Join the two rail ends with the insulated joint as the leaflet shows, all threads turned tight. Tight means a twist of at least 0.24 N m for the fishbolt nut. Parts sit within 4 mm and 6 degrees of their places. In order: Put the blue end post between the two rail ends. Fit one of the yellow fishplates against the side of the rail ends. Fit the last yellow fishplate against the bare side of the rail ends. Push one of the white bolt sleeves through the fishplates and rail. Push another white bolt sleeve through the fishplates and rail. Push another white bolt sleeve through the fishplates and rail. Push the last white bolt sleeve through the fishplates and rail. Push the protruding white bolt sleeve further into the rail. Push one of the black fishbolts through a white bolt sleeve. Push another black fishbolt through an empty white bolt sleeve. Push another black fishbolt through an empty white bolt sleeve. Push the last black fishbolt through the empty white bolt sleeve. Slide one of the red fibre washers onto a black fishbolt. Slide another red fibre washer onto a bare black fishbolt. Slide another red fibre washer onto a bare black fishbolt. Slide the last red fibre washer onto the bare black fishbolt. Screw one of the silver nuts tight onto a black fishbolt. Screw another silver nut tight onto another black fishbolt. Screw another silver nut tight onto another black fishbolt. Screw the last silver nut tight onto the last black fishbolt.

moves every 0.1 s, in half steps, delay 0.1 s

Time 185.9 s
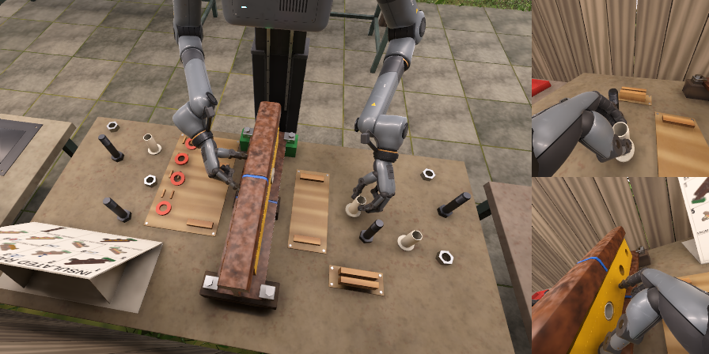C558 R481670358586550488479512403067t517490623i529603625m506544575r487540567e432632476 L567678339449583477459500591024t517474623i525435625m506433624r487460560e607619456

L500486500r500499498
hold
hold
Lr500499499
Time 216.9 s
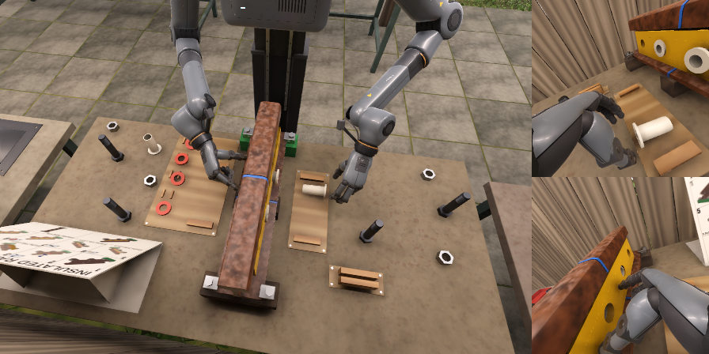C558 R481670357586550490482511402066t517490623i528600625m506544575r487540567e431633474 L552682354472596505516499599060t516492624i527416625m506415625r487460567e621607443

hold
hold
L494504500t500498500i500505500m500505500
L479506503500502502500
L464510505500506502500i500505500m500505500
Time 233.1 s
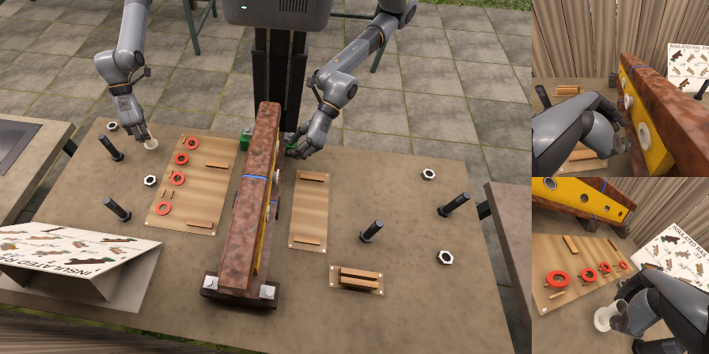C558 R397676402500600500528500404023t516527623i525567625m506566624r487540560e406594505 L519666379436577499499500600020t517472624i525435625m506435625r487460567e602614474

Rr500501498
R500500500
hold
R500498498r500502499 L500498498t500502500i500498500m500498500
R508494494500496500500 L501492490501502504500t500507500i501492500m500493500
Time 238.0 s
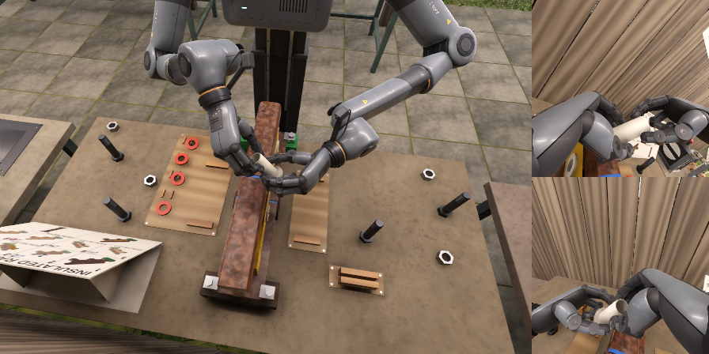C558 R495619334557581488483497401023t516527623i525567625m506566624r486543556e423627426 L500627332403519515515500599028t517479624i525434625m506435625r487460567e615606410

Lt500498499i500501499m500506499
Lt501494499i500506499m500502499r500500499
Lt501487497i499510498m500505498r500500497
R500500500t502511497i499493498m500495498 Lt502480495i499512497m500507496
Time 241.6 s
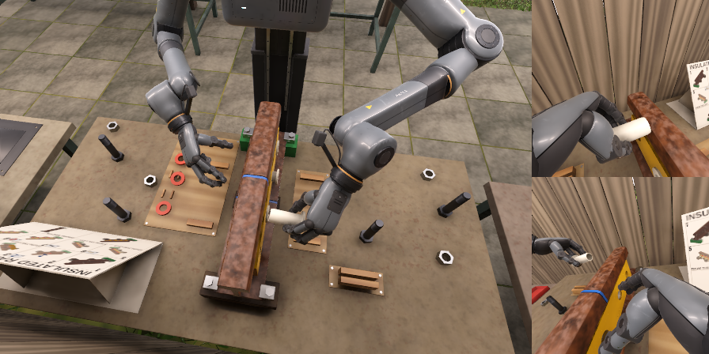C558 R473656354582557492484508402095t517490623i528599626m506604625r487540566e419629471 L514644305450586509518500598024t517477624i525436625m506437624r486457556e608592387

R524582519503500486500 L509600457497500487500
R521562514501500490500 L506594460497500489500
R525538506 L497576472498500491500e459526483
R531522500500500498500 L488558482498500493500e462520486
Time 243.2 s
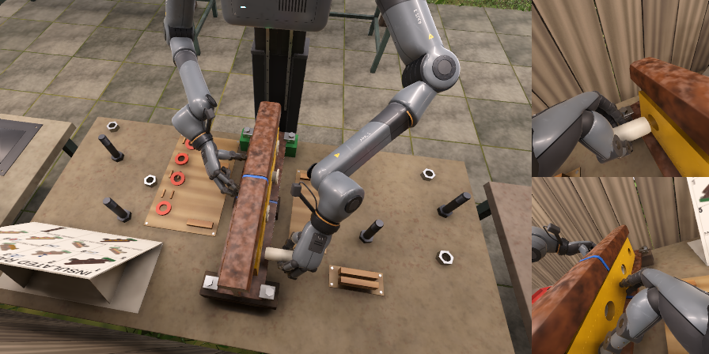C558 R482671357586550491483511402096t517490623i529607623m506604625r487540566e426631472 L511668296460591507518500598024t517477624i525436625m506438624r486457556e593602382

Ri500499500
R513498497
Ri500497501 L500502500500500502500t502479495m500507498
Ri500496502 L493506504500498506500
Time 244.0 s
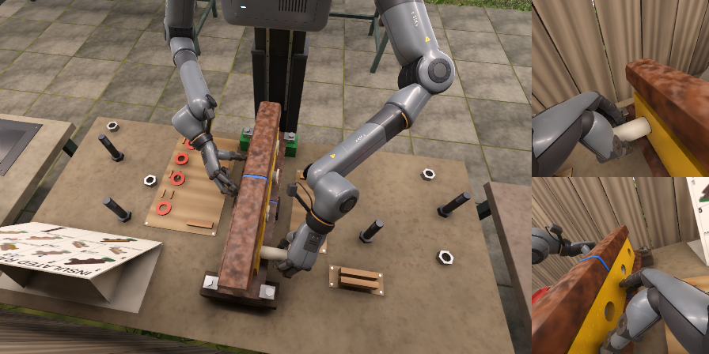C558 R482671357586550490483511402096t517490623i529606624m506604625r487540566e426631472 L506669297457590508517500598024t516477624i525436625m506437625r486457556e591604382

L494500500
L498500500
Ri499495502
Ri499494502
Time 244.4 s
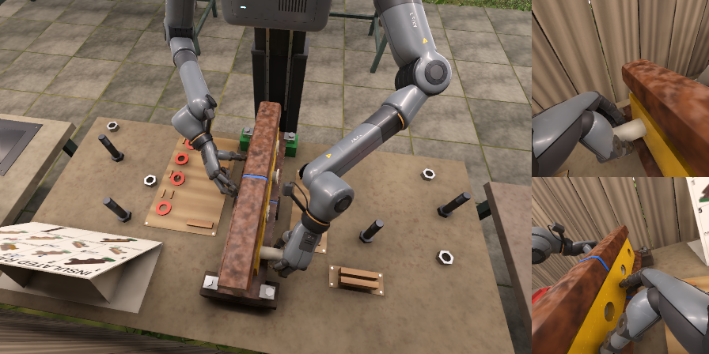C558 R482671357586550490483511402096t517490623i529605624m506604625r487540566e426631472 L505669297457590508517500598024t516477624i525436625m506437625r486457556e590605382

hold
hold
Ri499494502 L504500501
L503498503
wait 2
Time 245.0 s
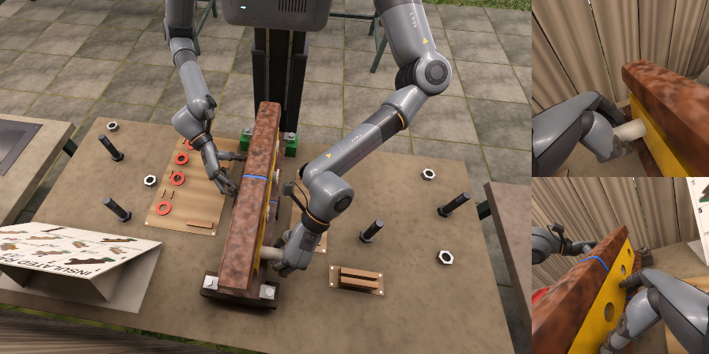C558 R482671356586550490483511402096t517490623i529604624m506604625r487540566e426631472 L505669297457590508517500598024t517477624i525436625m506437625r486457556e590605382

hold
Ri499493502 L498500501
R514498502 L491500502
L485498502
L481498503
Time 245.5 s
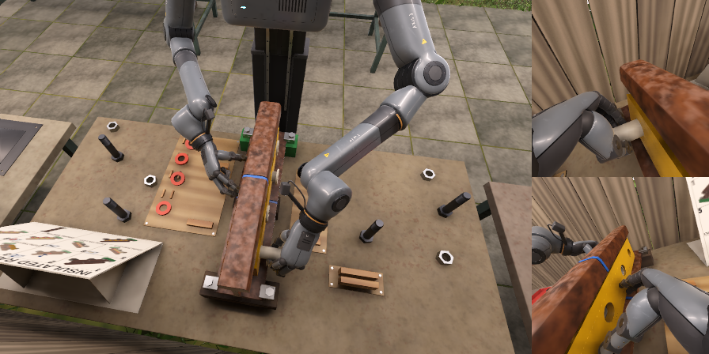C558 R482671356586550490483511402096t517490623i529604624m506604625r487540566e426631472 L503669297457590508517500598024t517477624i525436625m506437625r486457556e589605382

L483500504
L489500503
Ri499492502 L496498501
hold
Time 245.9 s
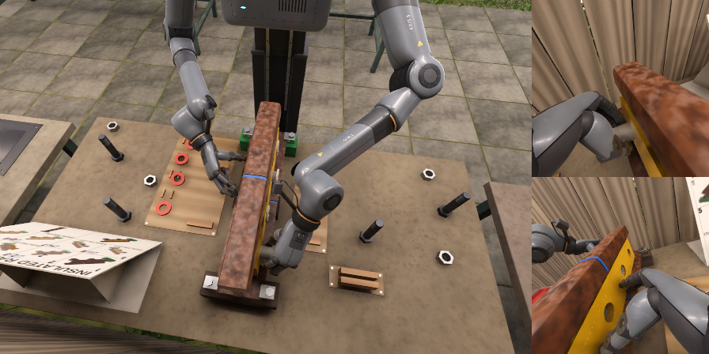C558 R482671356586550490483511402096t517490623i529604624m506604625r487540566e426631472 L499669298457590508517500599024t517477624i525436625m506437625r486457556e587607381

L502500500500500502500
hold
hold
Lt502484496i499510497m500506497
Ri499491503 Lt501495499i500503499m500502499
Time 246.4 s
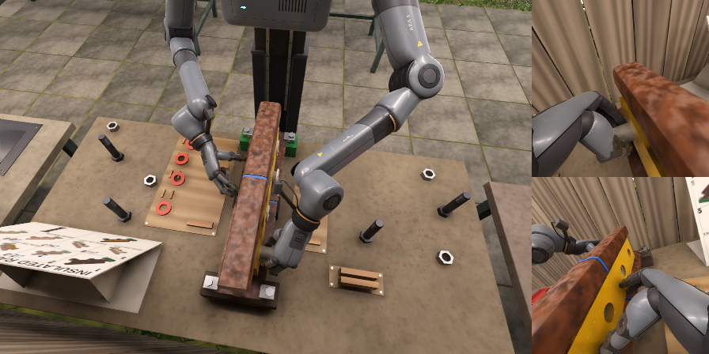C558 R482671356586550490483511402096t517490623i529604624m506604625r487540566e426631472 L499669298457590508517500599024t516477624i525436625m506437625r486457556e587607382

Lt500501500i500499500m500499500
Lt500501500i500498500m500498500
Lt500501500i500498500m500498500
Lt500502500i500497500m500497500
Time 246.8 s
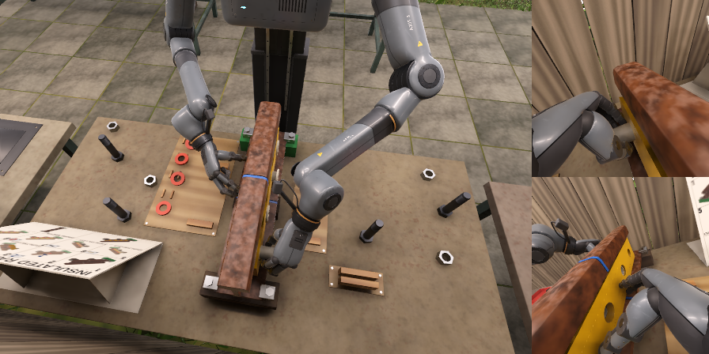C558 R482671356586550490483511402096t517490623i529604624m506604625r487540566e426631472 L499669298457590508517500599028t516479624i525435625m506436625r486457556e587607382

Lt500505500i501493500m500493500r500501502
Lt500506499i501488499m500491500r500501505
L502498500t500502500i501488499r500501505
Lt500498500i501490499r500501505
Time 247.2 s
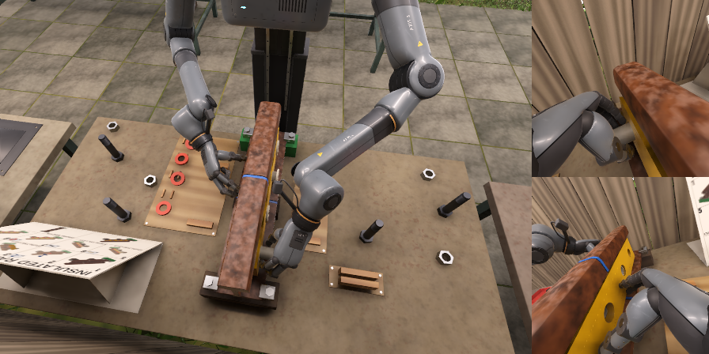C558 R482671356586550490483511402096t517490623i529604624m506604625r487540566e426631472 L499669298457590508517500599040t516484624i526428624m506428625r487458559e587607382

L502498500r500501505
L502492500t500497500r500501505
L502482500i500498501r500501504
Ri499491502 L504468499i500500501
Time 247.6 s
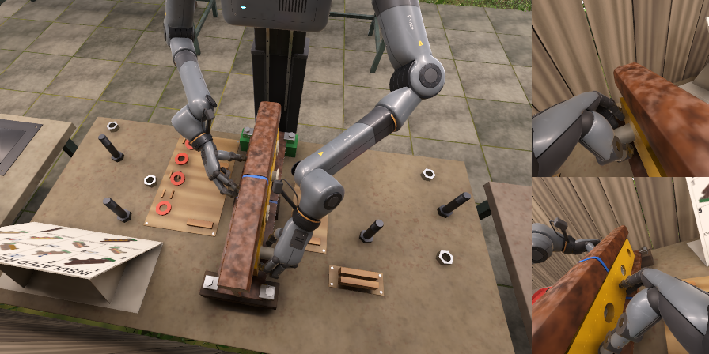C558 R482671356586550490483511402096t517490623i529604624m506604625r487540566e426631472 L500668298457590508517500599041t517481624i526421624m506426625r487459565e587607382

L506460500i500502501
L506464500i500503501
L506476500i500504500
hold
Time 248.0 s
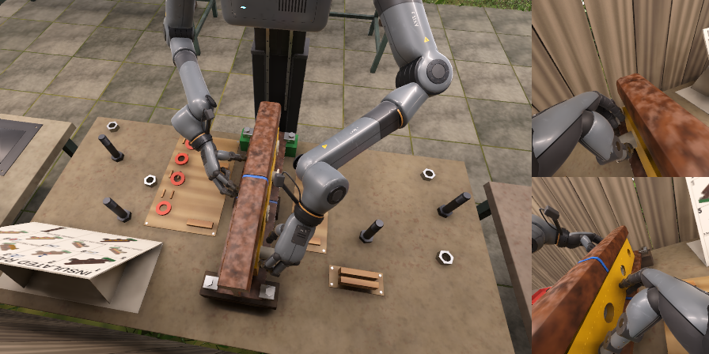C558 R482671356586550490483511402096t517490623i529604624m506604625r487540566e426631472 L500661298457590508517500599040t517481624i526423625m506426625r487460567e590604381

L504496501
Li500501500
hold
Ri499490502
hold
Ri499489503 L511502499500498502500t500495500i499505500m500505500
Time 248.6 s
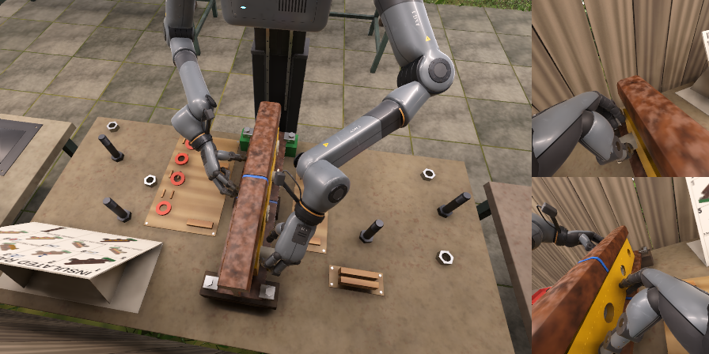C558 R482671356586550490483511402096t517490623i529604624m506604625r487540566e426631472 L500660298457590508517500599039t517481624i526426625m506426625r487460567e590603381

Ri499487503 L521502499500494508500
Ri499485503 L538502497502488517500t500495500i499506500m500505500e528506521
L557502496502482525500t500495500i499506500m500505500e539512535
Ri499485503 L563508495501480527500t500495500m500505500e537518540
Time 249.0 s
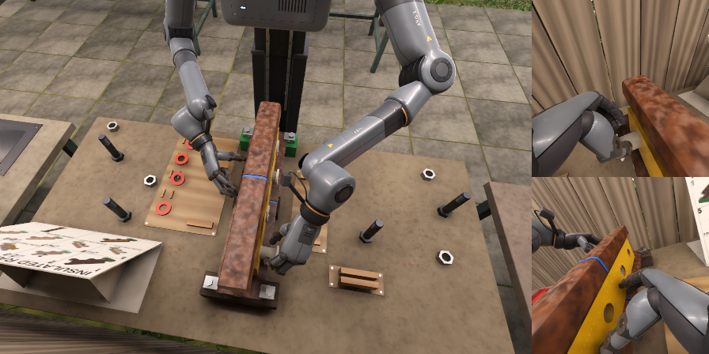C558 R481671356586550490483511402096t517490623i529603624m506604625r487540566e426631472 L504660297451587506513500599030t517476624i526430625m506430625r487460567e593604383

Ri499486503 L554514497502482523500t500497499i500502499m500502499
L533524498502488517500t501492498i500505499m500504499r500500498
Ri499487503 L512538501499494510500t500499500i500501500m500501500r500500501
L496540501i500500501r500500501
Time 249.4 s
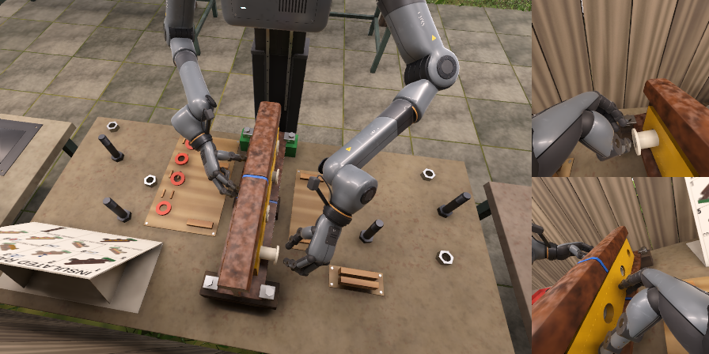C558 R481671356586550490482511402096t517490623i529601625m506604625r487540566e426632472 L514664296436577500500500600017t517470623i525436624m506435624r487460566e598610391

L485532502r500500501
L478518505i500499500m500499500
L471508507
L469502507
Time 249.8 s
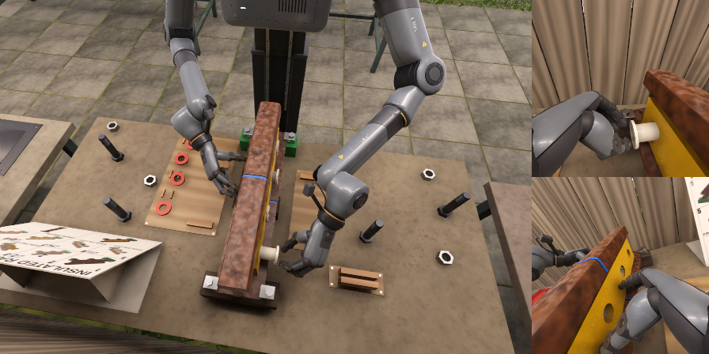C558 R481671356586550490482511402096t517490623i529601625m506604625r487540566e426632472 L510670297436577499499500600020t517471624i525435625m506435625r487460567e594613392

L469500507
L469500507
Ri499488502 L472498505
L478498505
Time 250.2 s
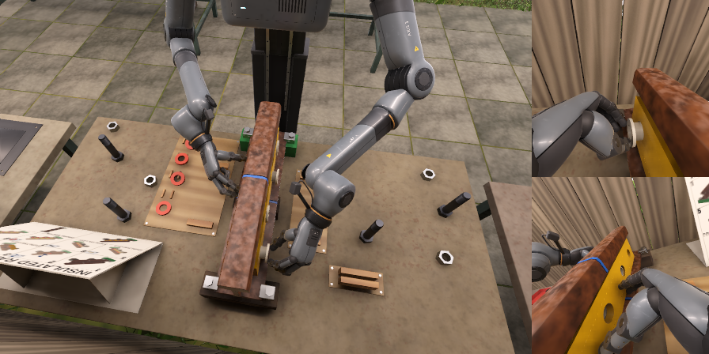C558 R481671356586550490482511402096t517490623i529601625m506604625r487540566e426632472 L502670298436577499499500600020t517471624i525435625m506435624r487460567e588617392

L483498504
L489500503
Ri499487502
L495500503502500500500i500499500
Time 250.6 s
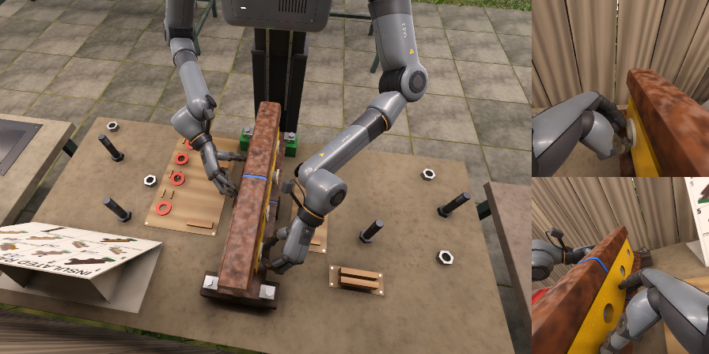C558 R481671356586550490482511402096t517490623i529601625m506604625r487540566e426632472 L499670298436577499499500600020t516471624i525435625m506435624r487460567e587618392

hold
Ri499487503 L500500502t501501500
Ri499486503 L506500501
Ri499487503 L517498498t502501500
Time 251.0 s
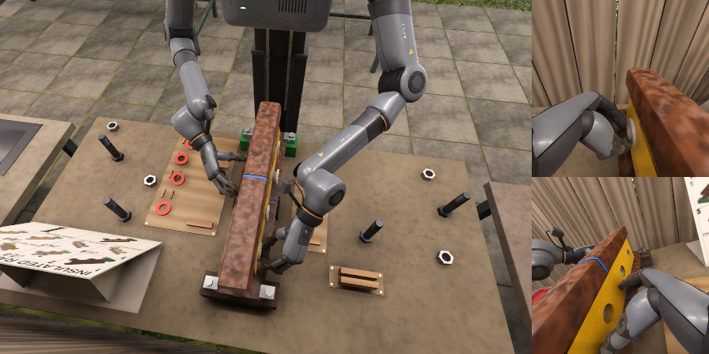C558 R481671356586550490482511402096t517490623i529601625m506604625r487540566e426632472 L499670299436577499499500600020t516471623i525435624m506435624r487460567e586618392

Ri499488502 L531498500
Ri499488502 L542496505
L540496521t499500500
L527496538e536498528
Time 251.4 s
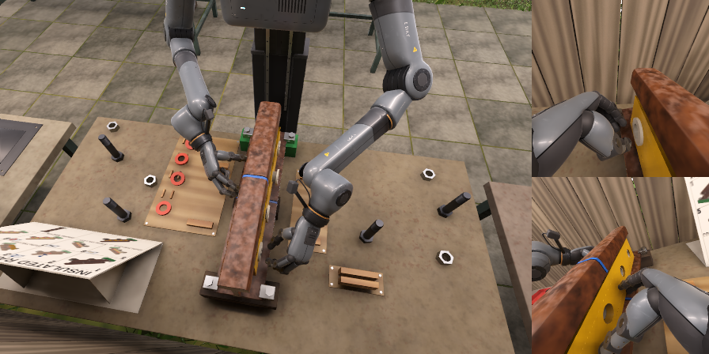C558 R481671356586550490482511402096t517490623i528600625m506604625r487540566e426632472 L504670299436577500499500600021t518472624i525435624m506435624r487460567e590616393

L520500561
L517502581
L519502596
L519500604
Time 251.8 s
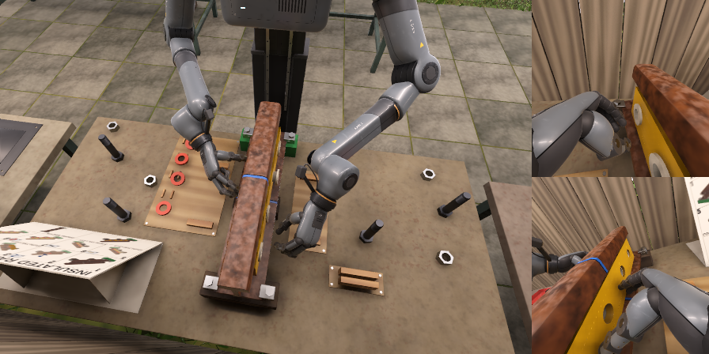C558 R481671356586550490482511402095t517490623i528600625m506604625r487540566e426631472 L508669311436577499499500600021t517472624i525435624m506435624r487460567e598618402

L518502606
L518502606e534502585
L517502603
L517502597
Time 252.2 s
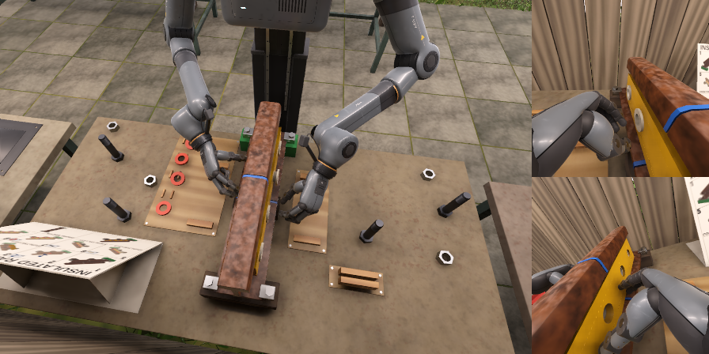C558 R481671356586550490482511402096t517490623i528600625m506604625r487540566e426631472 L512669333436577499498500600021t517472624i525435624m506435624r487460567e606620421

L514502582
L509502562
L498502539
L484502521
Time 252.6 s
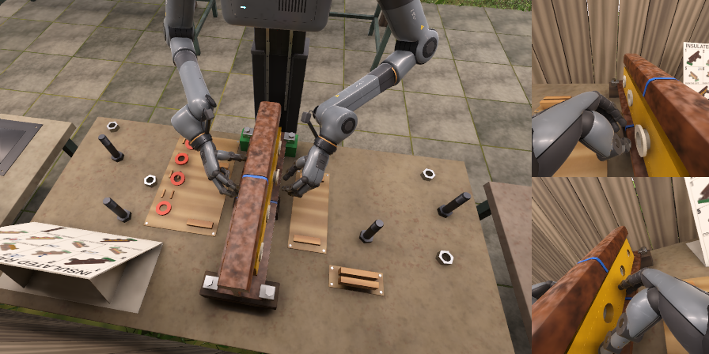C558 R481671356586550490482511402096t517490623i528600625m506604625r487540566e426631472 L514669351436577499498500600021t517472624i525435624m506435624r487460567e609620437

L477502511500502500500
L476500504
L481500503
L487500503
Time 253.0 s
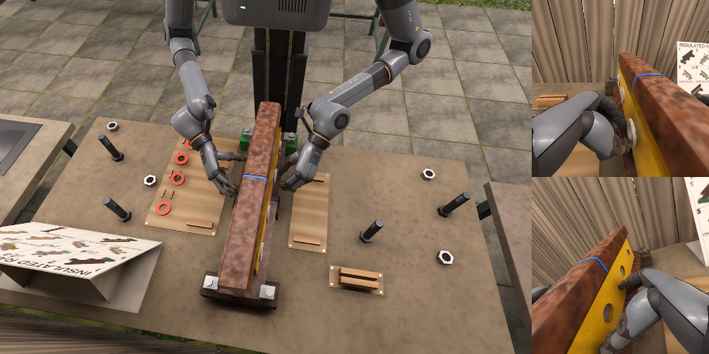C558 R481671356586550490482511402095t517490623i528600625m506604625r487540566e426631472 L509669354436577500499500600021t516472623i525435624m506435624r487460567e606622439

L486500505
Lt501500500
hold
hold
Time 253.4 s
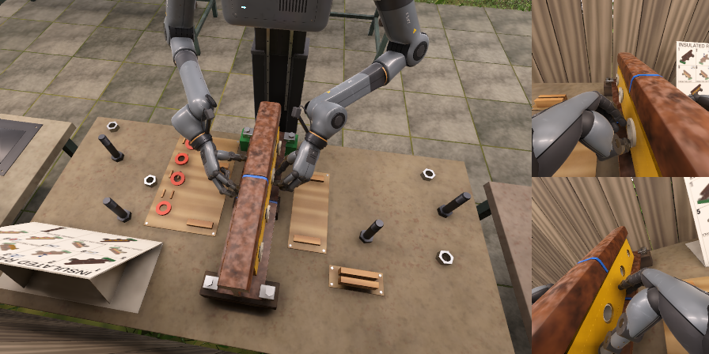C558 R481671356586550490482511402095t517490623i528600625m506604625r487540566e426631472 L508669354436577499499500600021t516472623i525435624m506435624r487460567e605624439

Lt501499500
Lt502499500
L504498501t502507500i501493501m500494500
L517492498t502513500i501488500m500490500e518486492
L536484489500498500500t501515500i501488500e532476489
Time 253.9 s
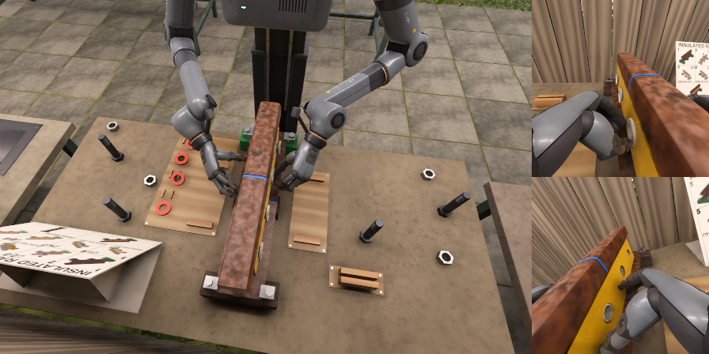C558 R481671356586550490482511402095t517490623i528600625m506604625r487540566e426631472 L508669354436577500499500600026t517474623i525431625m506432624r487460567e606622438

L560478476500494500500t500508500i501495500
L572474459500490498500t499501500
L575474441503484495500t499498500
L574474428503480495500i500501500
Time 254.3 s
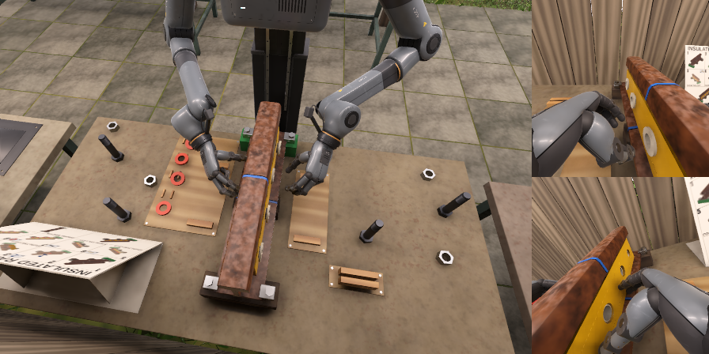C558 R481671356586550490482511402095t517490623i528600625m506604625r487540566e426631472 L520664347437578496494500600043t518484623i526424625m506425624r487460567e613616435

L577476423502478492500
L585478425502478492500t500499500e518476471
L594482431502476492500e518474478
L601488443502472492500e517478490
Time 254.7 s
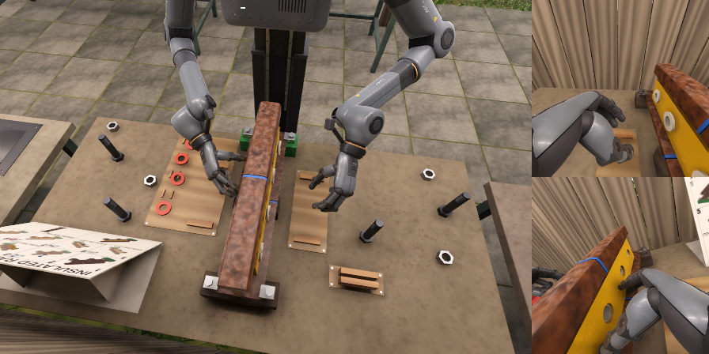C558 R481671356586550490482511402095t517490623i528599625m506604625r487540566e426631472 L537660331443581489478498597042t517482623i526424625m506425624r487460567e617611429

L606494457502472490500
L610502472502472490500
L613508485502472490500
L611514495502472490500
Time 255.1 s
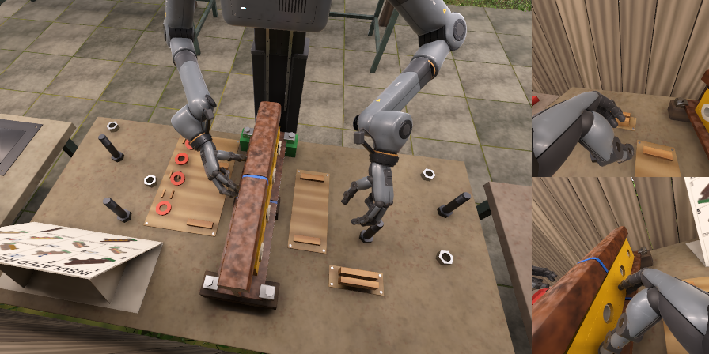C558 R481671356586550490482511402095t517490623i528599625m506604625r487540566e426631472 L556659323450585481461498592041t517482623i526424625m506425624r487460567e620608430

L602514503502474492500e510486527
L583514505501480494500
L557510504501486496500
L532506502501492496500
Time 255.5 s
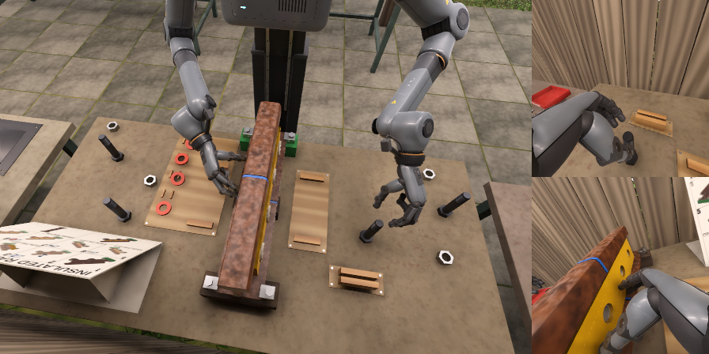C558 R481671356586550490482511402095t517490623i528599625m506604625r487540566e426631472 L578662322460588474445499583041t517482623i526424625m506425624r487460567e622605436

L514502502
hold
hold
L495512497t500498500i500503500m500503500
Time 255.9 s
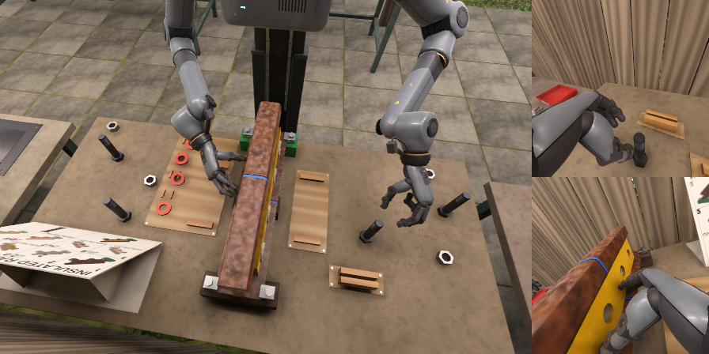C558 R481671356586550490482511402095t517490623i528599625m506604625r487540566e426631472 L582662323462589473442500581041t517482623i526424625m506425624r487460567e622605437

L485526494t500495500i499506500m500505500
L478538490500500502500
L477542486t500496500i499506500m500505500
L479538486t500496500i499506500m500505500
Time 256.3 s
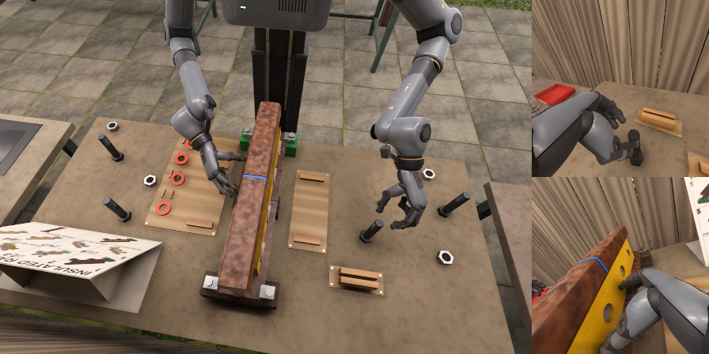C558 R481671356586550490482511402095t517490623i528599625m506604625r487540566e426631472 L577668321462588473442500581032t517478623i526430625m506429624r487460567e617611435

L486530488i499506500m500505500
L495516495t500496500i499506500m500505500
L500506500t500496500i499506500m500505500
Lt500496500i499506500m500505500
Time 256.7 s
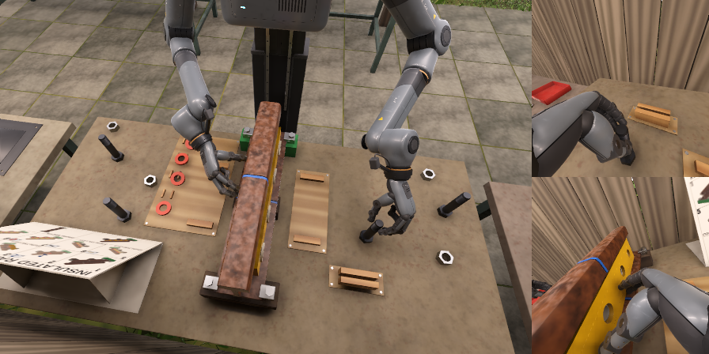C558 R481671356586550490482511402095t517490623i528599625m506604625r487540566e426631472 L574673319462588473442500581022t517474624i525437625m506435625r487460567e614614433

L504502501t500496500i500502499m500505500
Lt500497499i500504499m500502499
Lt501489497i499507498m500504498r500500498
Lt501481494i499511496m500508496r500500497
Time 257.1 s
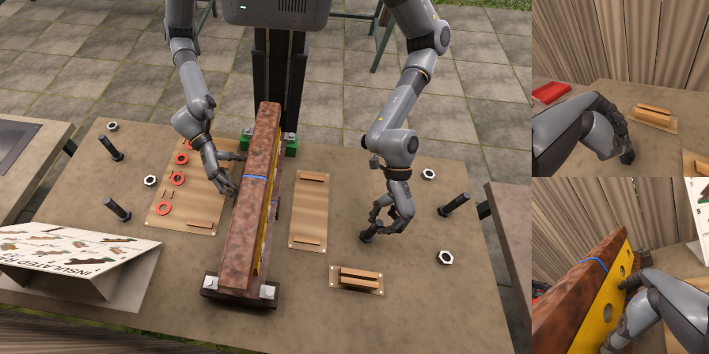C558 R481671356586550490482511402095t517490623i528599625m506604625r487540566e426631472 L574673319462588473442500581018t517473624i525439625m506438625r487460567e614614433

Lt502479494i499512496m500509496
Li499512496m500510496r500500497
Lt502480494r500500497
L504496501
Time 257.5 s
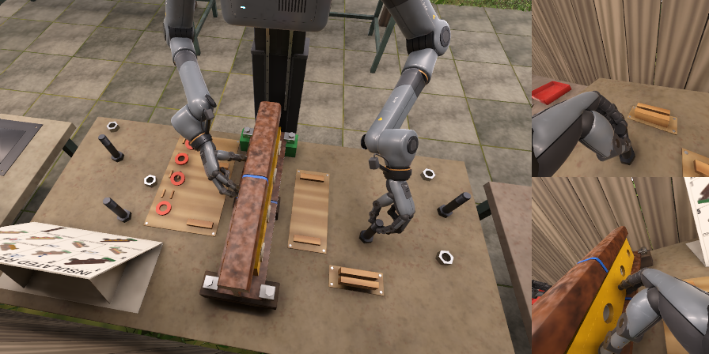C558 R481671356586550490482511402095t517490623i528599625m506604625r487540566e426631472 L574673319462588473442500581016t517471623i525440625m506438624r487460563e614614433

L504492501r500500497
L504478499e514486495
L502462499
L502454499r500499497
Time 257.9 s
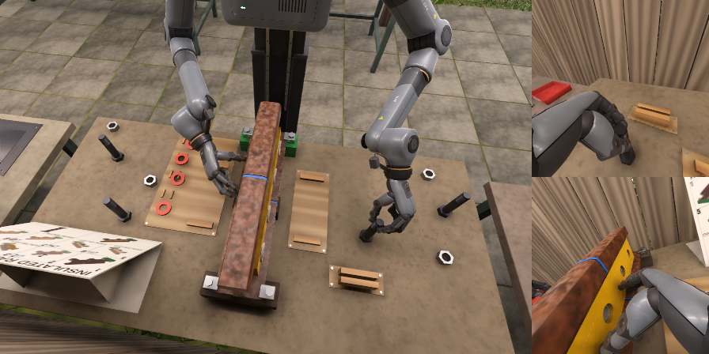C558 R481671356586550490482510402095t517490623i528599625m506604625r487540566e426631472 L574672319462588473442500581016t516471623i525440625m506438624r487460560e616613433

L502456500
L504470501
hold
Lt503480494r500499499
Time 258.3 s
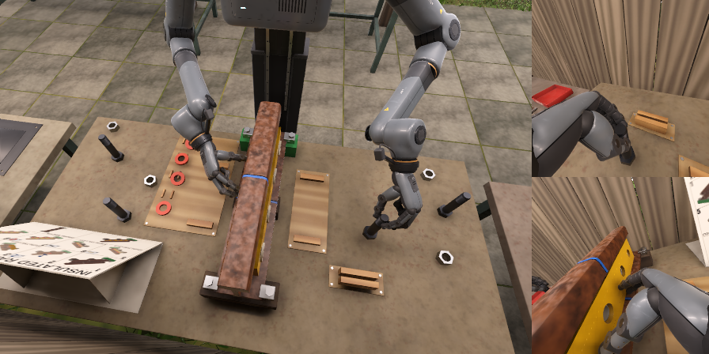C558 R481671356586550490482511402095t517490623i528599625m506604625r487540566e426631472 L574664319462588473442500581016t516471623i525440625m506438624r487459558e618610433

hold
L502498500500502500500
L500492502500508498500
L493486504502514492500
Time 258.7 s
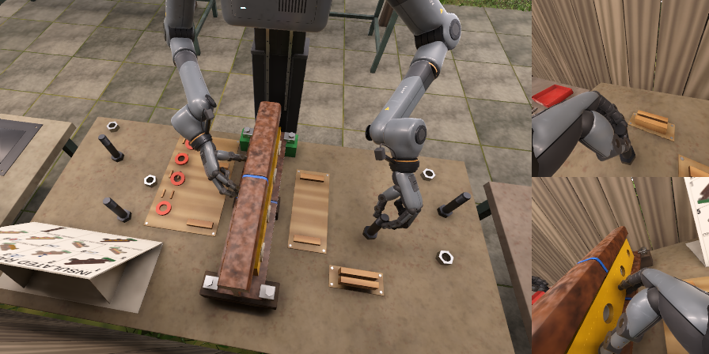C558 R481671356586550490482511402095t517490623i528599625m506604625r487540566e426631472 L574664319462588473442500582016t516471623i525440625m506438624r486458557e618610433

L484474506502528484500
L473468510505540479500e531444467
L466470512506550475500e532434456
L462484513507554473500e524438453
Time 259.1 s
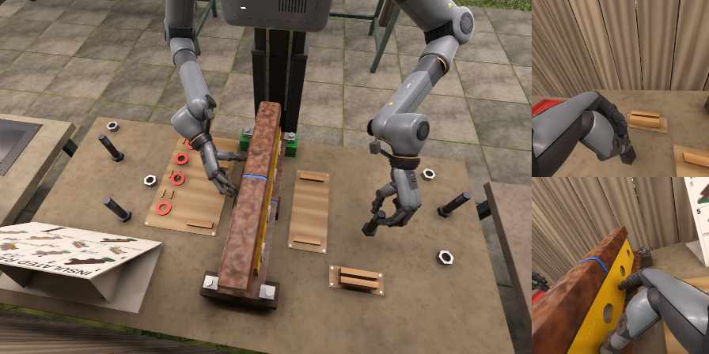C558 R481671356586550490482511402095t517490623i528599625m506604625r487540566e426631472 L569659321468594484464503593016t517471623i525440625m506438624r486458557e624599426

L462504513507556471500
L464520511507552473500
L470532511505542479500
L475536508504532484500
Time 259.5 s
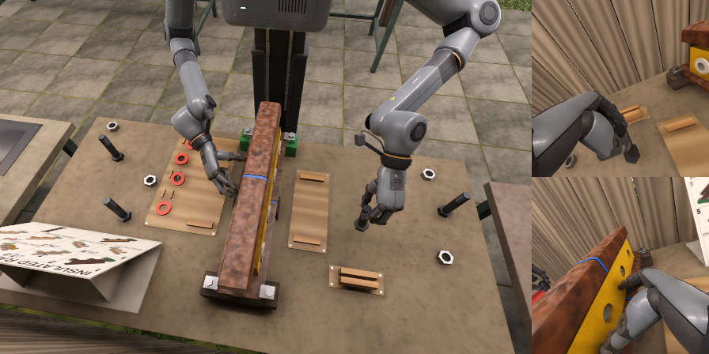C558 R481671356586550490482511402095t517490623i528599625m506604625r487540566e426631472 L562660323483599497499503600016t517471623i525440625m506439624r486458557e626593419

L482542506502520490500
L486548505
L484544504
L478532505500500500500
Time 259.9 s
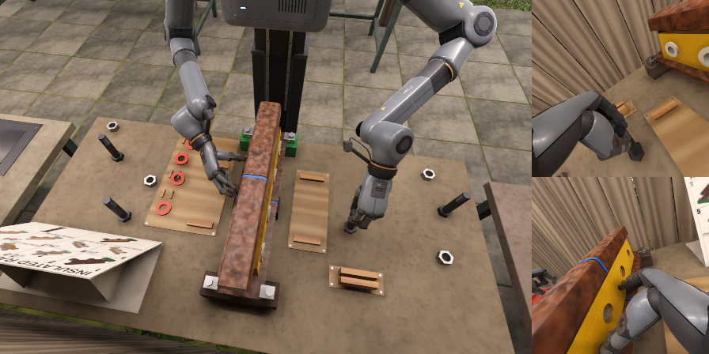C558 R481671356586550490482511402095t517490623i528599625m506604625r487540566e426631472 L557670325491600501515500599015t517471623i525440625m506439624r486458557e622598415

L467526506t504480493r500499500
L460536510
L458546510
L461550509
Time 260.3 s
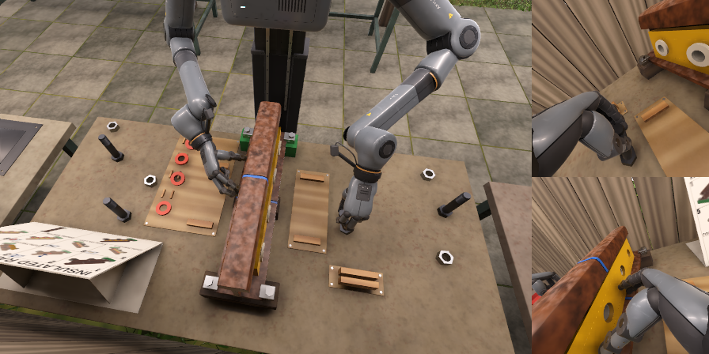C558 R481671356586550490482511402095t517490623i528599625m506604625r487540566e426631472 L548676326491600501516501599011t520469623i524445624m506438624r486457557e616607414

L463548507t499488496i500504498m500508497
L465550508i500506498e468532496
L473552508t500492498m500502500
L480548505t500491497i499507498m500502500
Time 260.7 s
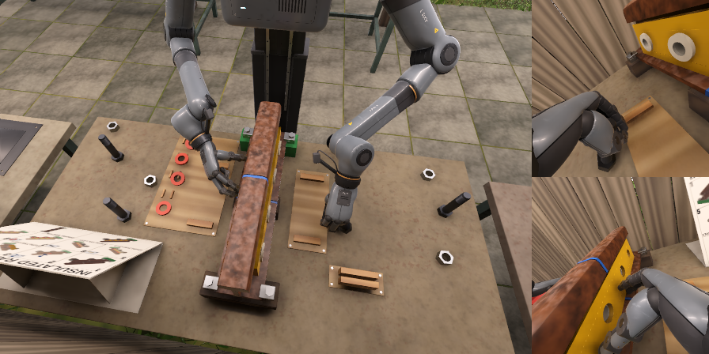C558 R481671356586550490482510402095t517490623i528598626m506604625r487540566e426631472 L540687328492600502515500599000t519458620i524447623m506448620r486457557e609615413

L487544503i499508498
L494534500t500490496i499509497m500503499
L500518500i499510497
Lt501489496
